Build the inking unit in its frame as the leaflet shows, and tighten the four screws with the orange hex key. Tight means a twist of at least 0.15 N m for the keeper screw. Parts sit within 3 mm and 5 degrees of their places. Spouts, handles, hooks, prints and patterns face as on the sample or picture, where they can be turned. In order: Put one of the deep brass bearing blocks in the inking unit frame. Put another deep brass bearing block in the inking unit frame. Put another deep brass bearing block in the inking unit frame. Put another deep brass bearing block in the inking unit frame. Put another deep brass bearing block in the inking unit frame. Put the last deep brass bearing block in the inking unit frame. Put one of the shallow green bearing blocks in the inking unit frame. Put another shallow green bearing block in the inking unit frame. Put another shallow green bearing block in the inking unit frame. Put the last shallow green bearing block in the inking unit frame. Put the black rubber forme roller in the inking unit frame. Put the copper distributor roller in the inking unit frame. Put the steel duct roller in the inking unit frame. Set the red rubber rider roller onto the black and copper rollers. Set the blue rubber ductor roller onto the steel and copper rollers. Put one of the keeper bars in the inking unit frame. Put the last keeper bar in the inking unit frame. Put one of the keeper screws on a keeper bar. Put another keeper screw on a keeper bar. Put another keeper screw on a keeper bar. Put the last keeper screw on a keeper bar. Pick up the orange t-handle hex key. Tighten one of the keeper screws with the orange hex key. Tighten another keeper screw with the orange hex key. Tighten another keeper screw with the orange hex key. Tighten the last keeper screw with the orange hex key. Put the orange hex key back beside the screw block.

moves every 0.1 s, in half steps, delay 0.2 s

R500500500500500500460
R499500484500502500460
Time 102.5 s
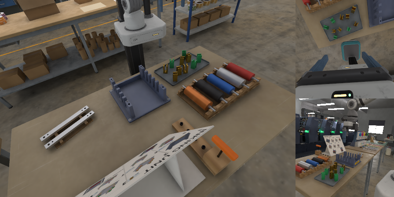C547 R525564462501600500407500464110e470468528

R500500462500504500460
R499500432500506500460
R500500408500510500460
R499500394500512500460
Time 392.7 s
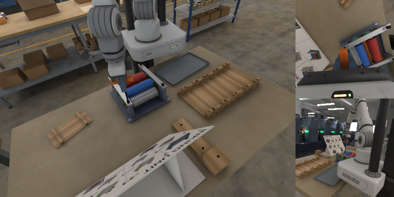C547 R470593349500600500503500600017e482473418

R500498500499610502500
R500498500499610502500
R500498500499608502500
R500498500499598502500
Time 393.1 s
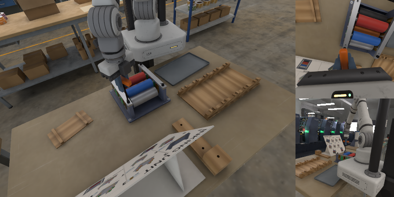C547 R470593349500600501577500564017e482473418

R500498500497562501500
hold
hold
R500498500500500500500
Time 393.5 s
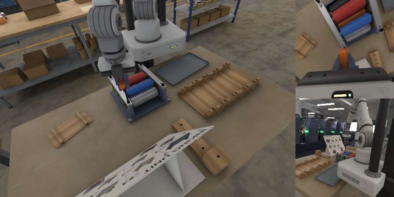C547 R470593349500600500599500512017e482473419

hold
R500498500
R500494500
R500488500500492500500
R500492500500454500500
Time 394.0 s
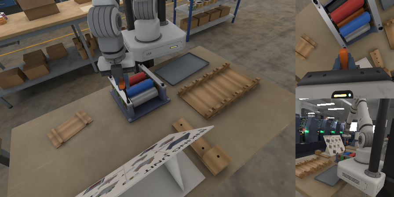C547 R470593349500600500599500512017e482473419

R500498500500412500500
R500500500501394498500
R499500502501390498500
R499500502500390500500
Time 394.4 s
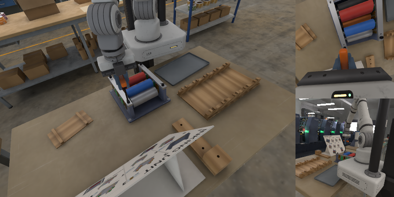C547 R470591349500600500585500553017e482472419

R500500500500390500500
R501498498501390498500
R498498499501390498500
R500500500501390498500
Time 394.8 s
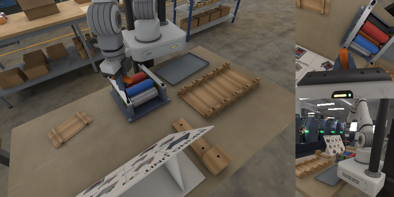C547 R470592349500600500518500598017e482472419

R500500500500390500500
R500500500500390500500
R500498500500390500500
R500498500501390498500
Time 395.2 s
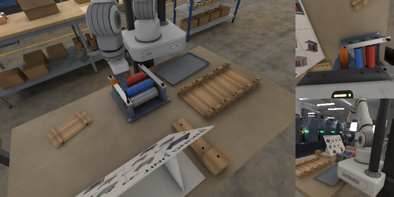C547 R470592349500600500439500579017e482472419

R502500501501388498500
R500500500500388500500
R500500500500390500500
R502498501500390500500
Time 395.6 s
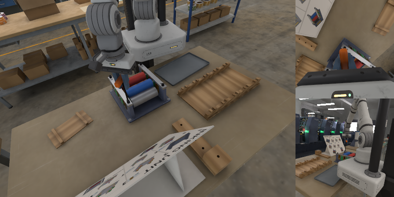C547 R470592349500600500400500508017e482472419

R502500501501390498500
R500500500501390498500
R500500500500394500500
R500504500500420500500
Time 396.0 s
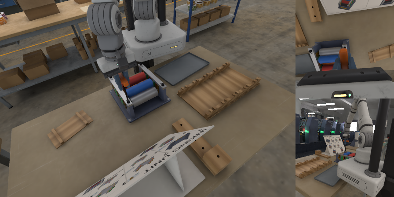C547 R470592349500600500427500432017e482472419

R499508502500452500500
R500508500500494500500
R500502500500530500500
R500498500500568500500
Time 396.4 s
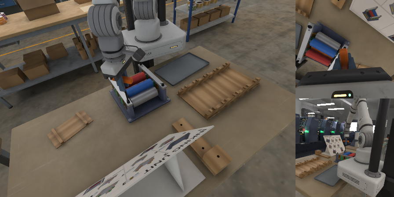C547 R470593349500600500469500405017e482473418

R500498500499596502500
R500498500499608502500
R500498500500610500500
R498498499498610499500
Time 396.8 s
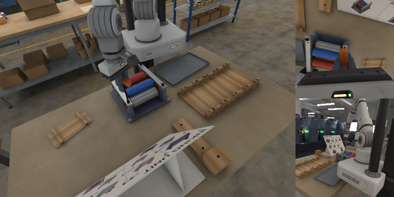C547 R470593349499600500423500436017e482473418

R500498500500610500500
R500498500499612502500
R500498500499612502500
R499498502498610499500
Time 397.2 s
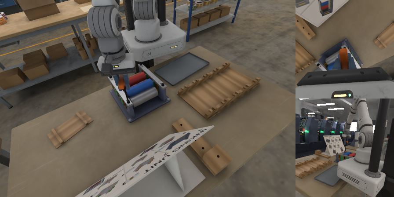C547 R470593349500600500401500514017e482473418

R499498502498610499500
R500498500500610500500
R500498500502610501500
R500498500500612500500
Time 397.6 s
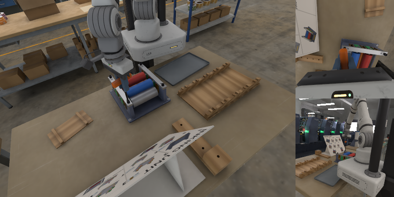C547 R470593349500600500444500583017e482473418

R500498500499610502500
R500498500499600502500
R500498500499584502500
R500498500498550499500
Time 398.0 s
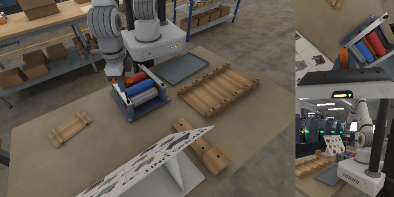C547 R470593349500600501523500597017e482473418

R500498500498518499500
hold
hold
R500498500500508500500
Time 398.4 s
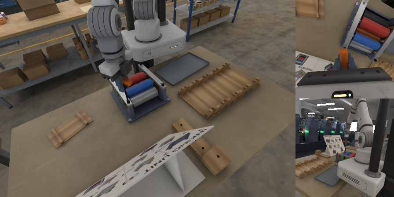C547 R470593349500600500551500586017e482473418

R500498500500514500500
R500498500500516500500
R500498500500514500500
R500498500500512500500
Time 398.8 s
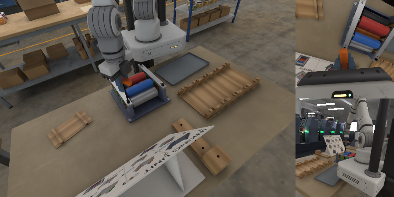C547 R470593349500600500556500583017e482473418

R500498500500510500500
hold
hold
R500496500500494500500
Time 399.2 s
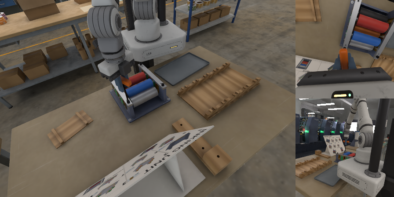C547 R470593349500600500561500579017e482473418

R500492500500484500500
R500482500
R498476504500490500500
R491474518500464500500
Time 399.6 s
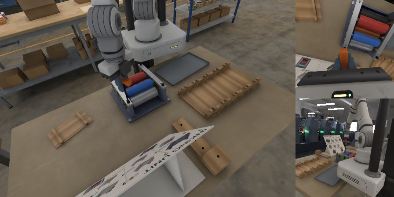C547 R470592349500600500556500583017e482472419

R478474534500434500500
R463480558500412500500
R451486578500400500500
R443492588501394498500
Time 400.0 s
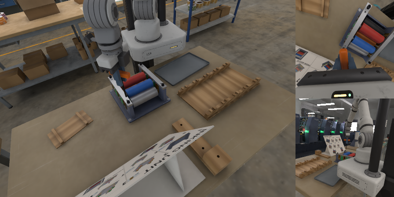C547 R467586354500600500524500597017e481468427

R442496590503392499500
R443500588502392501500
R446500587500392500500
R453500577500392500500
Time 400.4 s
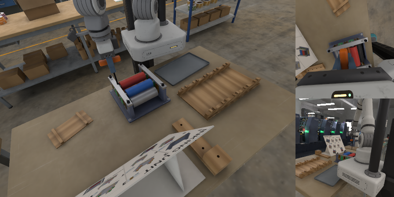C547 R455585373500600500447500585017e479464440

R462500561502392501500
R474500541502392501500
R486500522502394501500
R494500511500394500500
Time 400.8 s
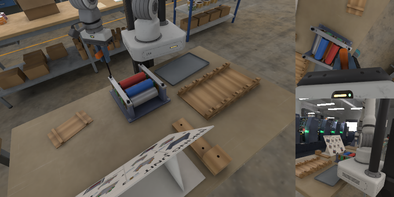C547 R445585388500600500402500520017e479462448

R497500505500392500500
R498500504500392500500
R499500502500394500500
R500498500500394500500
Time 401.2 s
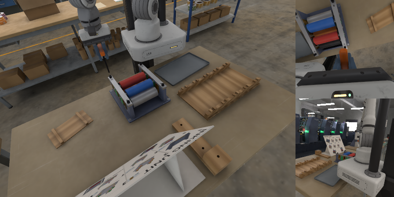C547 R444585391500600500418500443017e479462449

R500498500501392498500
R500500500501392498500
R500500500500394500500
R502500501500394500500
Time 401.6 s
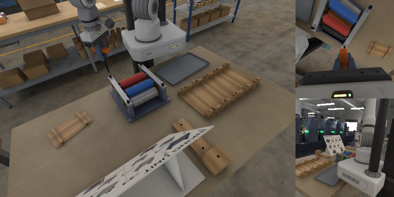C547 R444585391500600500484500401017e479462448

R502500501498398499500
R499500502498426499500
R497498501500458500500
R500498500500482500500
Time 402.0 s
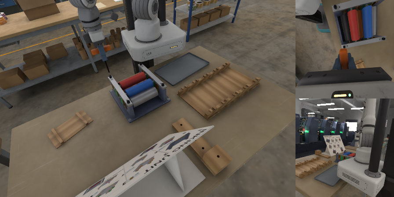C547 R444585391500600500556500417017e479462449

hold
hold
R500500500500500500500
R500502500
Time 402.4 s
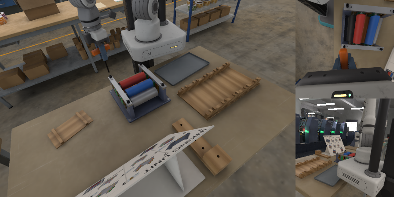C547 R444585391500600500566500425017e479462449

R499510502
R498520504
R496522503
R497518501
R500512500
